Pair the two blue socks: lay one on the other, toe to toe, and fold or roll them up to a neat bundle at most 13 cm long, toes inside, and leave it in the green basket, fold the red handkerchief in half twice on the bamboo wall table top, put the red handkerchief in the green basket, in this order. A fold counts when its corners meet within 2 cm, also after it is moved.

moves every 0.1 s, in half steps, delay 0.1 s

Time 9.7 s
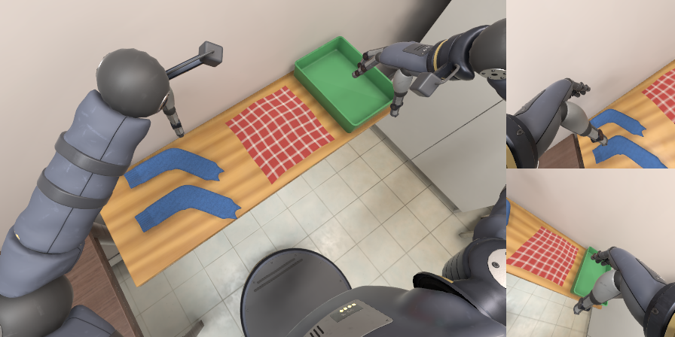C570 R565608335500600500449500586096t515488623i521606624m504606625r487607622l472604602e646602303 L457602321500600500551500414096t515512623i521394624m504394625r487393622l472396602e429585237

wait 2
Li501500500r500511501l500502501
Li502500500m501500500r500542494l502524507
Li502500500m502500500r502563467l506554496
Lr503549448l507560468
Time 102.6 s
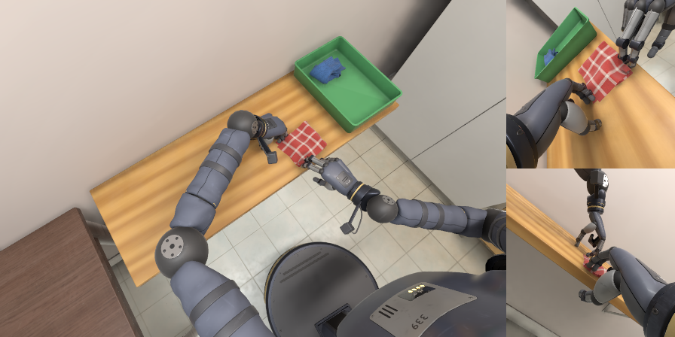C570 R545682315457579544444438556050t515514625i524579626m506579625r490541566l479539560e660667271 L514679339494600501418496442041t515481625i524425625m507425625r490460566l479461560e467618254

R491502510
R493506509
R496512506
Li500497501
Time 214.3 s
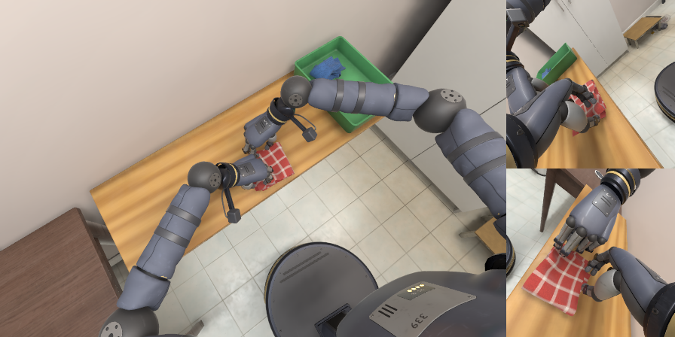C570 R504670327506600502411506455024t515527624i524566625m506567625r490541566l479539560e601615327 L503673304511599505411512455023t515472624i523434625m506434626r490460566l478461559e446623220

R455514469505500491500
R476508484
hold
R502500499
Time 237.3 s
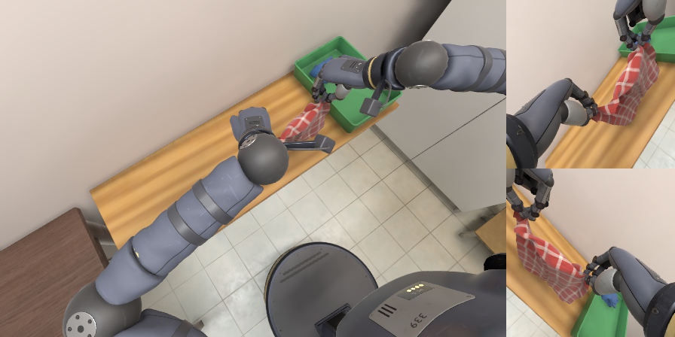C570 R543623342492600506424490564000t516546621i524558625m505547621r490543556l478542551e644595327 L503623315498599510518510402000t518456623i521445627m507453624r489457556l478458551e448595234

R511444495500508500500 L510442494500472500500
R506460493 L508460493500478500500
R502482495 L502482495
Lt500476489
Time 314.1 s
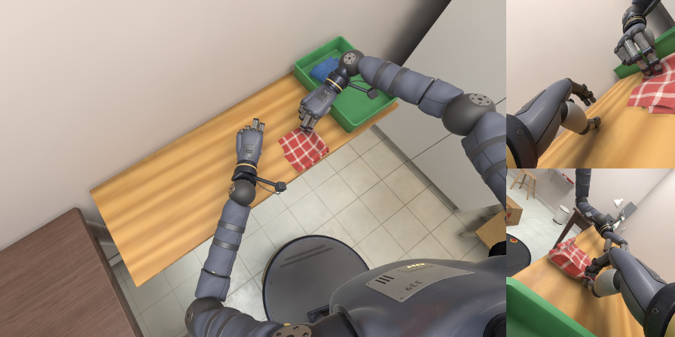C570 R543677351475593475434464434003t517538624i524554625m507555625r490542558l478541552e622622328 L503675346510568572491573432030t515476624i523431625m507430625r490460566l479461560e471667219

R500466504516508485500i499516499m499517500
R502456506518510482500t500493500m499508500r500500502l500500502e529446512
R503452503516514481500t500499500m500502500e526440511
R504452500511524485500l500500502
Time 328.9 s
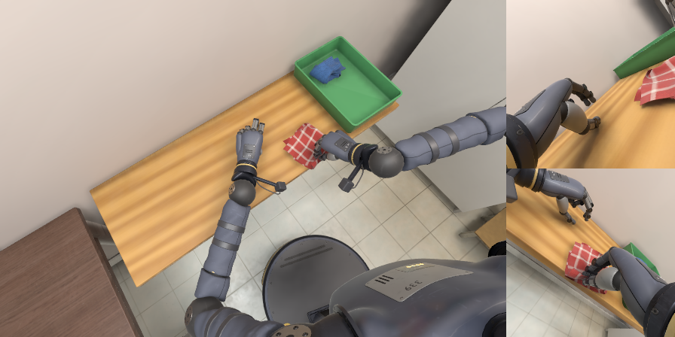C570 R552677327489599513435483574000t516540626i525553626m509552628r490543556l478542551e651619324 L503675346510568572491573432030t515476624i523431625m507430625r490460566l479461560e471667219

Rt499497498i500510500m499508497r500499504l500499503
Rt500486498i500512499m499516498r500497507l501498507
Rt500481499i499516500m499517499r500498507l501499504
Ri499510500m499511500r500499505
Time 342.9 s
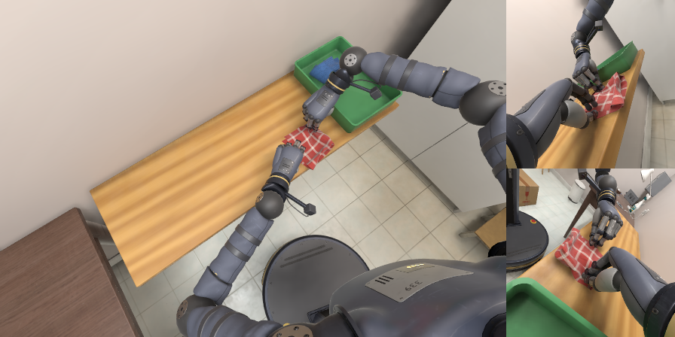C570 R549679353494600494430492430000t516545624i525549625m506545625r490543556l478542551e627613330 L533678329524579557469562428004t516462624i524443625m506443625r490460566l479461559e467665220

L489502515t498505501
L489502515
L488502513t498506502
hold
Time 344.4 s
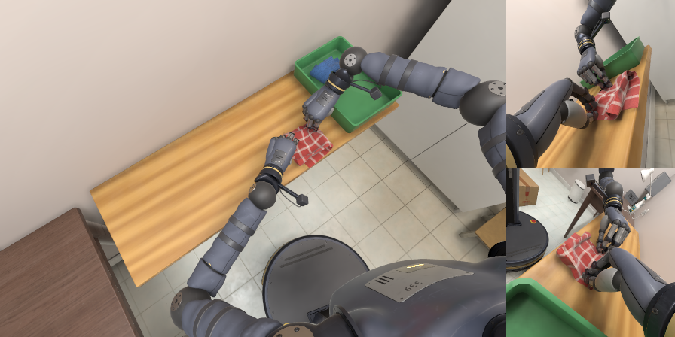C570 R549679353494600494429492430000t516545624i525549625m506545625r490543556l478542551e627613330 L528678335524579557469562428006t515463624i524443625m506443625r490460566l479461559e464661225

L491504515
L493506514
L493506514t497506501
L492504516
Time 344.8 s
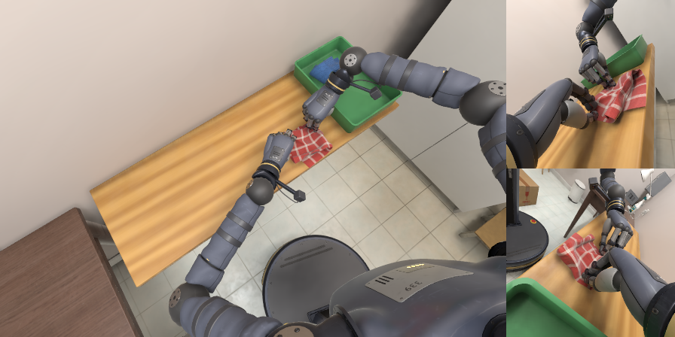C570 R549679353494600494430492430000t516545624i525549625m506545625r490543556l478542551e627613330 L527678338524579557469562428006t515464624i524443625m506443625r490460566l479461559e463660227

L493504514
hold
Lt499503501
Lt501496499i500502499m500502499r500500499l500500499
Lt501491498i499504499m500504499r500500497l501500497
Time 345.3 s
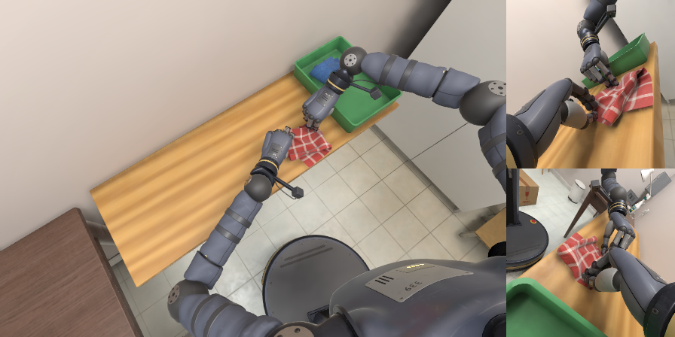C570 R549679353494600494429492430000t516545624i525549625m506545625r490543556l478542551e627613330 L526678340524579557469562428007t514464624i524443625m506443625r490460566l479461559e462659229

R500490500t500508497i498497499m500500499r500500501
R500470500t499482503i502517504m502524505r500498503l500500502 Lr500500497l501499497
R502460499500504500500t499459502i502544502m502547504r500499505l501497505e512472504 Lt500499500i500501500r500500497l501500497
R505462496500510500500t498451501i500551498m502552501r500499505l500498504 Lt500501500r500500497l500500498
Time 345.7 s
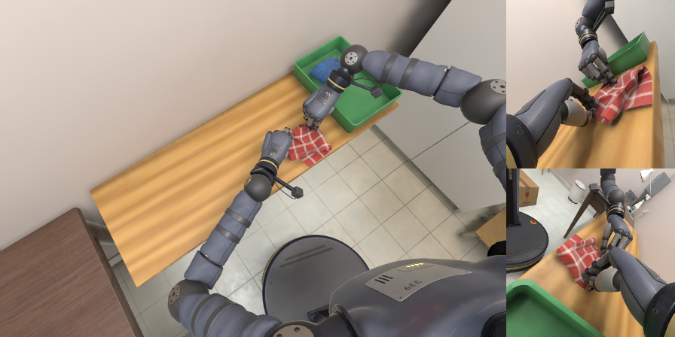C570 R549676353494600494430492429000t517544624i525553627m506550625r490542557l478542552e627612330 L526678340524579557469561427000t515457623i523446624m506446624r490460563l479461556e462660229

R507472491500518500500t500459496i499533497m498532497l500499503 L500500500t500502500i501500500r500499498l500499499
R512482487500528500500i497519495m498518496r500500502l500500502 Lt500502501m500499501
R515486483500534500500t500490497i498509497r500500502 Lt500502501r499499501l500499501
R516488481501536502500r500500502l501500502 Lt500505501i500497501m500497501r500502504l501502503
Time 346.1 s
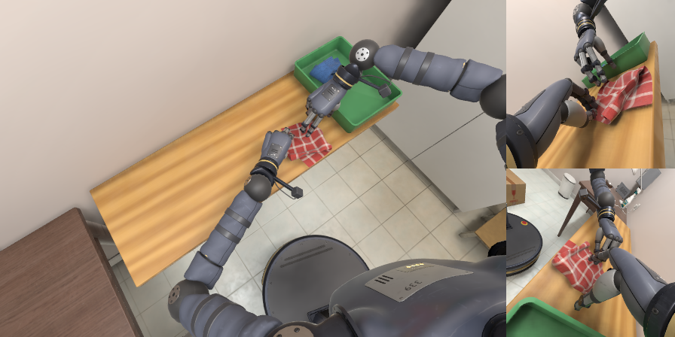C570 R551670351494600495420492440095t515491624i525600626m507602626r490541562l478539556e635607330 L526678340524579557469562428000t515459623i524446624m506446624r490460560l479460554e462659229

R516488481501534502500r500500502 Lt500505501l501502503
R511490485498528501500l500500502 Lt500505501m500498500r500500502l500501503
Rr500499501 Lr500499501
R501500497r500499501l500500501e504494498 Lt500505501r500499501
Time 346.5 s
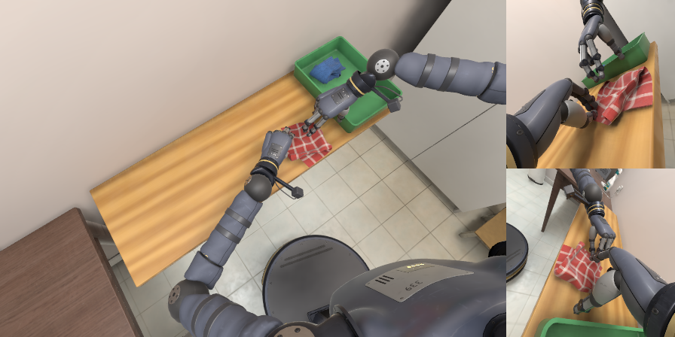C570 R554667348492600497408492462096t515488623i523602626m506606625r490541565l479539559e647604328 L526678340524579557469562428003t515461624i524443625m506443625r490461564l479462558e462659229

Rr500499501e502494499 Lr500500502l500500501
Lr500500502
R500500500 Lt500505501
R500500500 L500500500t500506502
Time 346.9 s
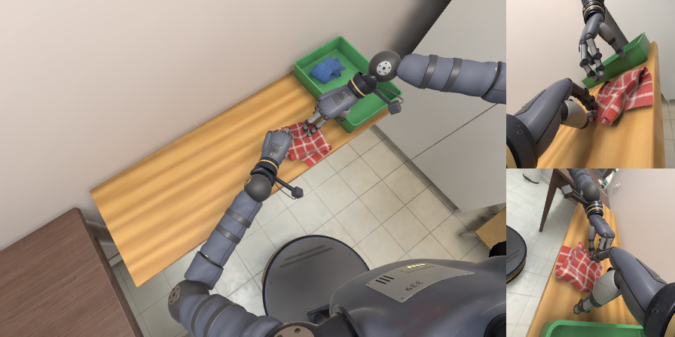C570 R554667347492600497408491463096t515488623i523602626m506606625r490540566l478539560e648603327 L526678340524579557469562428004t515462624i524443625m506443625r490460566l479461559e463659229

R502500499500504500500
R505498496500510500500
R508494493500520500500
R511490485500528500500 Lt500506501
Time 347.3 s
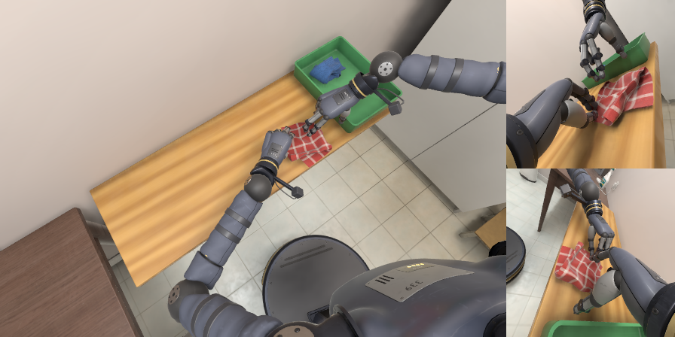C570 R554667347492600497406492466096t515488623i523602626m506606625r490540566l478539560e649603327 L526678340524579557469562428005t515463624i524443625m506443625r490460566l479461559e462659229

R514488481500534500500
R514490481500536500500
R510492481500536500500e521454489
R504494479500536500500e511446491
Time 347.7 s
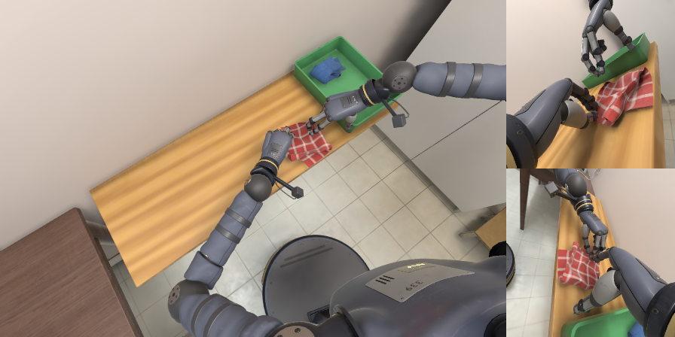C570 R557665343492600499401492490096t515488623i523602626m506606625r490540566l478539560e657597324 L526678340524579557469562428005t515464624i524443625m506443625r490460566l479461559e462659229

R501496476500536500500e506452493
R498500473500534500500e497464497
R495504472500534500500e502492499 Lt500506502
R495506472500536500500e506528500
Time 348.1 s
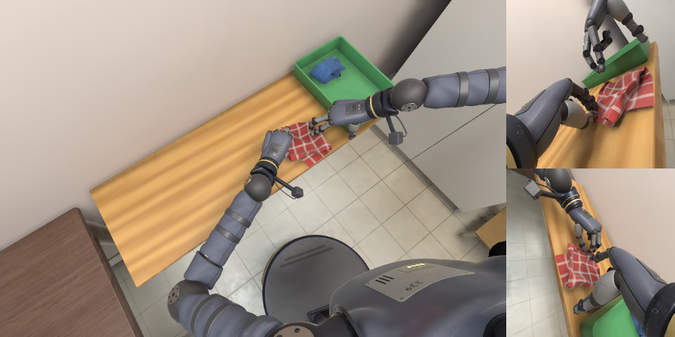C570 R558664338492600502402491516096t515488623i523602625m506606625r490540566l478539560e658587323 L526678340524579557469562428006t515464624i524443625m506443625r490460566l479461559e462659229

R494504474501536502500e511538500
R492504475501536502500e502536504
R492504475501536502500
R492504475501536502500 Lt500505501
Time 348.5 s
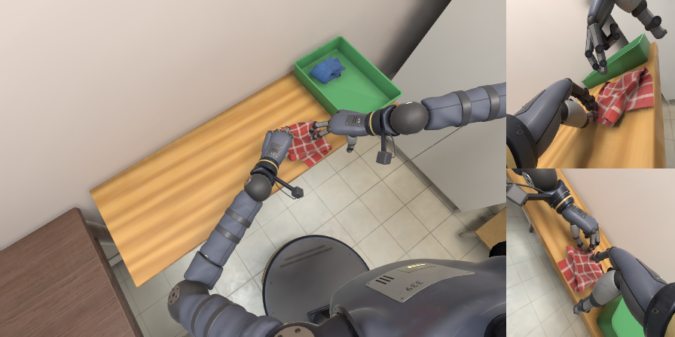C570 R556665332492600504409491541096t515488623i523602625m506606625r490540566l478539560e659594323 L526678340524579557469562428006t515464625i524443625m506443625r490460566l479461559e462659229

R493504477501536502500
R490506480500536500500
R481512480501536502500
R467520477503534503500e429534522
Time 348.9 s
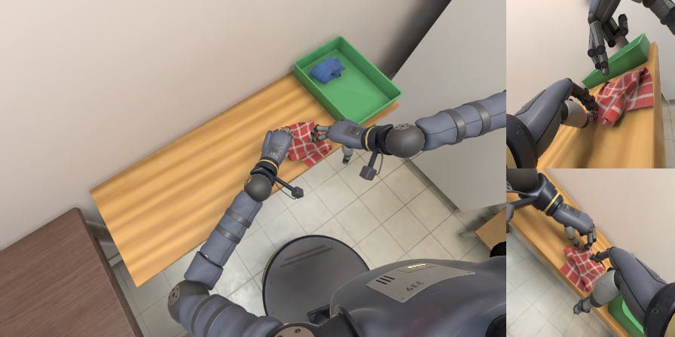C570 R555666327492599507424490564096t515488623i523602625m506606625r490540566l478539560e654601325 L526678340524579557469562428006t515464625i524443625m506443625r490460566l479461559e463659229

R458528476505534502500
R455530479505534502500
R456528483506532504500
R462524487506528504500
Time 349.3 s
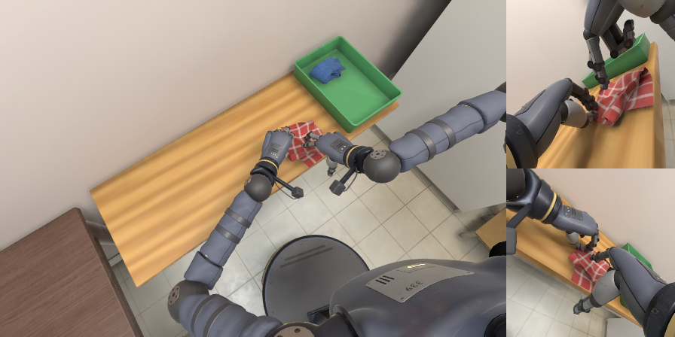C570 R546671322492599512444486582096t515488623i523602625m506606625r490540566l478539560e637611329 L526678340524579557469562428005t515464625i524443625m506443625r490460566l479461559e462659229

R475516491503520503500 Lt500505500
R490508496
hold
hold
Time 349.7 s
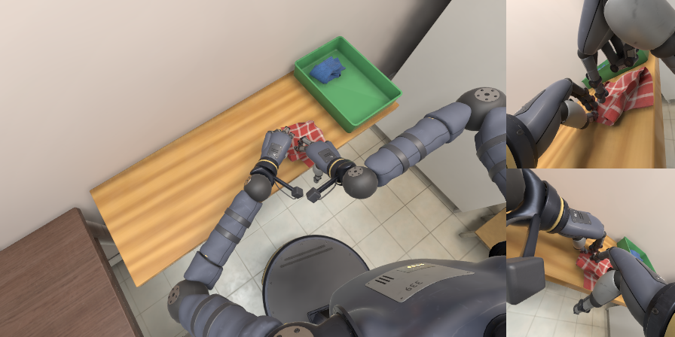C570 R540675320492598516457482589096t515488623i523602625m506606625r490540566l478539560e626618329 L526678340524579557469562428005t515464624i524443625m506443625r490460566l479461559e462659229

hold
Lt500505502
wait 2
R500508500503500501500
R498518501508500503500e493508499
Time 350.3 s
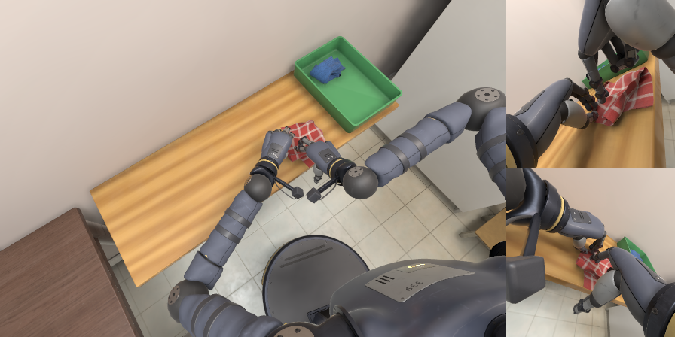C570 R541675320492598516457482588096t515488623i523603625m506606625r490540566l478539560e626618329 L526678340524579557469562428006t515464624i524443625m506443625r490460566l479461559e462659229

R498522501509500505500
R498520501508500503500
R500520500508500503500 L500504500
R504518498508500503500
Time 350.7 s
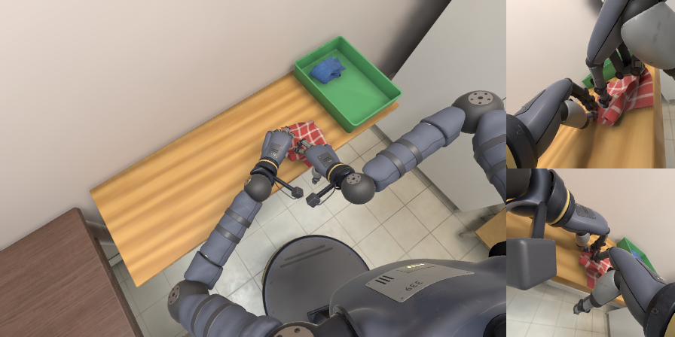C570 R540679320490597521457476587096t515488623i523603625m506606625r490540566l478539560e625620328 L526678340524579557469562428006t515464624i524443625m506443625r490460566l479461559e462659229

R509510496505498502500
R513504495
R515500494500496500500
R517500493
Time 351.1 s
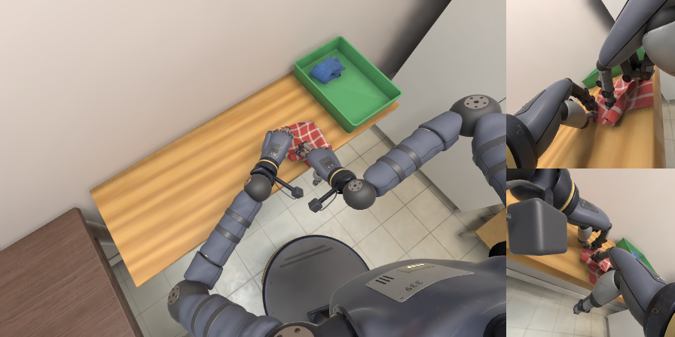C570 R542681320488596525457472586096t515488623i523603625m506606625r490540566l478539560e626622328 L526678340524579557469562428006t515464624i524443625m506443625r490460566l479461559e462659229

R515500494500496500500
R515500494500496500500
R515500494500496500500e513492501
R514500492500496500500e513494501
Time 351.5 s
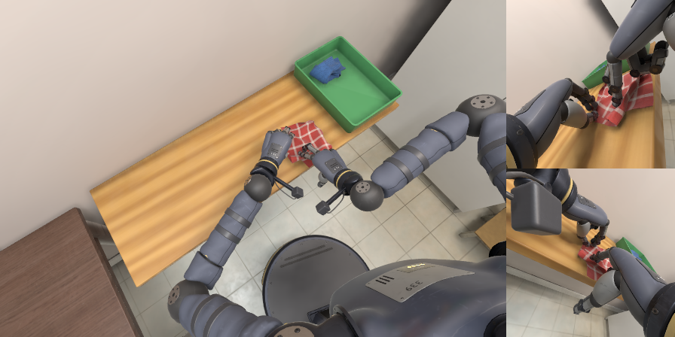C570 R545681318487596524454472584096t515488623i523603625m506606625r490540566l478539560e630622328 L526678340524579557469562428005t515464624i524443625m506443625r490460566l479461559e462659229

R514500492500496500500e515496500
R517502493e515496500
R517500493500496500500
R514500492
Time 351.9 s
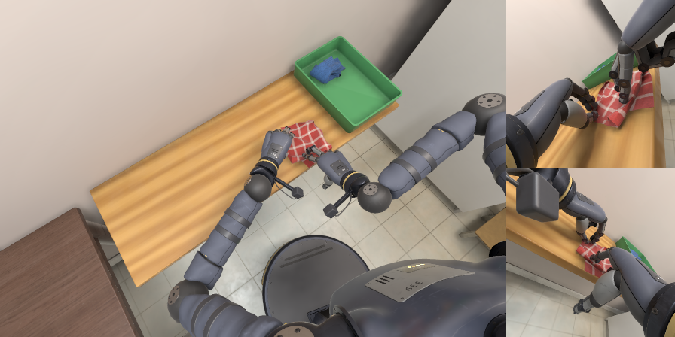C570 R549681317486596524452472583096t515488623i523603625m506606625r490540566l478539560e633621328 L526678340524579557469562428005t515464624i524443625m506443625r490460566l479461559e462659229

R515500494500496500500
R515500494
R509500496
hold
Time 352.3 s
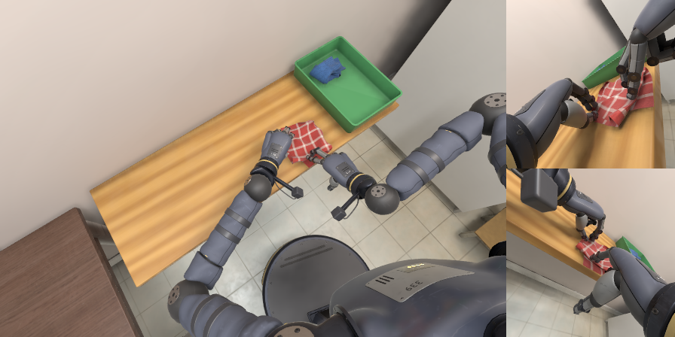C570 R552681315485596524450472582096t515488623i523603625m506606625r490540566l478539560e636620327 L526678340524579557469562428005t515464624i524443625m506443625r490460566l479461559e462659229

hold
hold
hold
Lt500506501
hold
hold
Lt500506502
hold
hold
hold
hold
hold
hold
Lt500506501
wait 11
R500486500t500510501i500495500m500495500 L498496501t500507501
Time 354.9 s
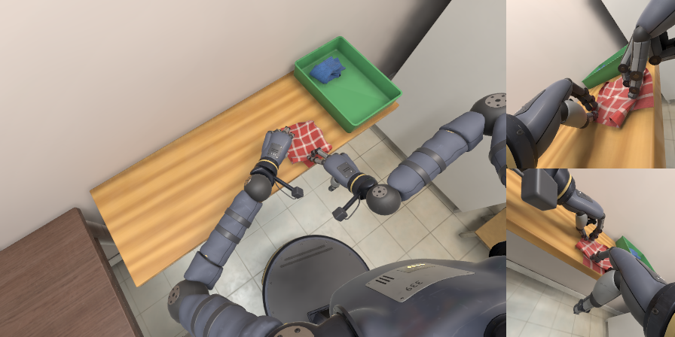C570 R552681315486596524450472582096t515488623i524604625m506606625r490540566l478539560e636620327 L526678340524579557469562428006t515464625i524443625m506443625r490460566l479461559e462659229

R500470500t500517501i500488500m500488500 L497488499
R499466503t500516501i500490500m500488500 L494482496
R493466505t500514500i500494498m500488500e497474508 L487478494t500499500
R483468511495506498500t500514500i500492499m500488500 L474482489504498498500t500495499
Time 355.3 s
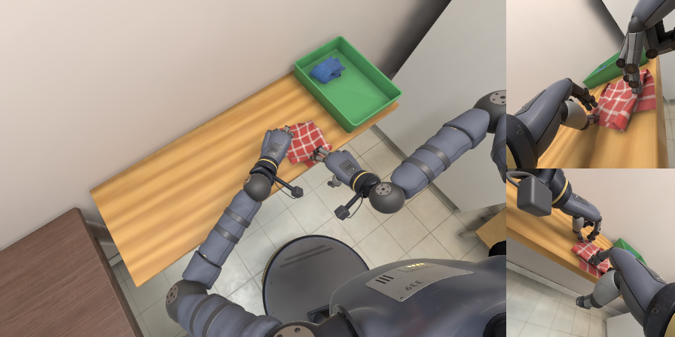C570 R552676315486596524450472582076t515503624i523592626m506595625r490540566l478539560e637618328 L525676340524579557469561428012t515470625i524443625m506443625r490460566l479461559e461658229

R473468518492514497500t500513500i500489500m500488500 L459490484507494497500t500494499
R462470524492520497500t500505500i500487500m500488500 L449494482509494494500
R457476526491522495500t500502500i500490500m500494500 L447498481509494494500
R454488525494520496500t500502500i500495500m500495500 L460502486507496497500
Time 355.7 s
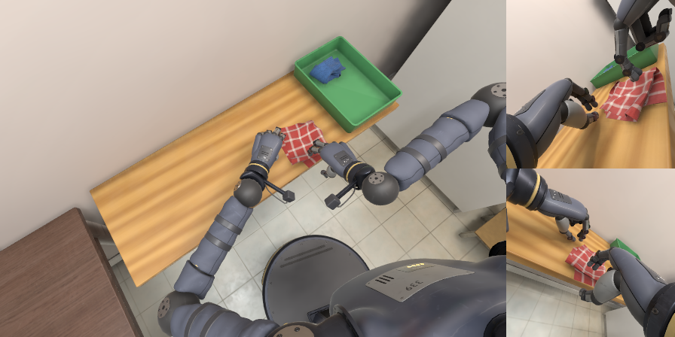C570 R547670319489597521457477587049t515517624i523581625m506580625r490540566l478539560e631614329 L517673337524576561472565429006t515464625i524443625m506443625r490460566l479461559e458656222

R453500523495516498500i500497500m500496500e446500500 L475506493
R457508522496514500500m500498500 L486506497504500498500
R462508518497512499500m500499500 L488506498504500498500
R478506509t500504500i500498500m500498500
